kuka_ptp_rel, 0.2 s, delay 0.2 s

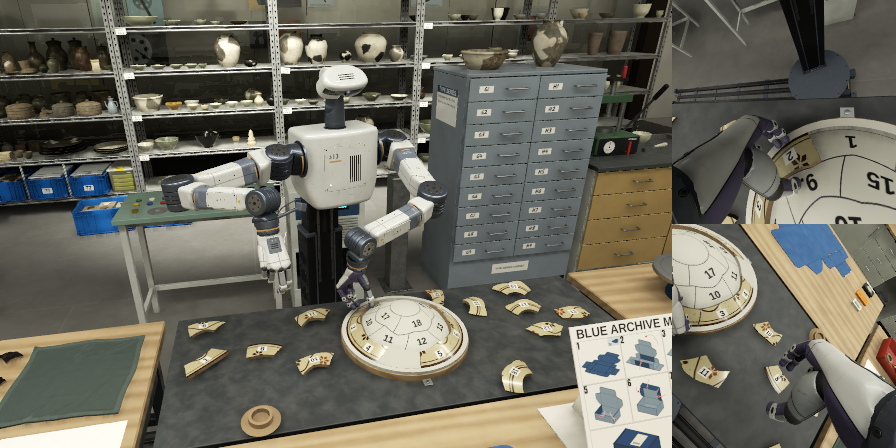R joints 64 79 -60 116 78 -83 35, 450 -370 208, -34 -1 -94, 94 1 -34, 57, tips 15 11 125, 23 83 125, 7 83 125, -10 40 66, -21 39 60. L joints 73 -5 -94 70 87 -83 -82, 462 -113 57, 39 20 -90, 84 32 43, 54, tips 15 -12 124, 24 -81 125, 6 -81 126, -10 -40 64, -22 -40 57. Torso joints 770. Base. Camera 1514 -698 849, -83 39 -40, 44 90 -2

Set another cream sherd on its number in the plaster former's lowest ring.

R: PTP_REL {A1 -0.55, A2 -2.92, A3 0.61, A4 -6.43, A5 3.79, A6 3.12, A7 -20.06}
R: GRIP(58.6)
L: PTP_REL {A1 0.70, A2 0.41, A3 0.57, A4 1.94, A5 0.33, A6 -0.76, A7 1.47}
L: SET_little({little_x -0.2, little_y 0.2, little_z 1.0})
